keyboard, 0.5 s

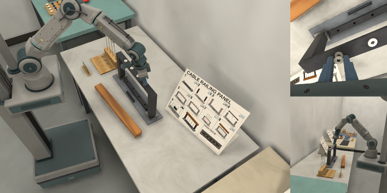R -2 972 908, 17 98 3, -20 0 98, 20. Base. Camera 1220, 0 77 63, 100 0 0

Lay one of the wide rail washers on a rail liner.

> f13 w1 x6
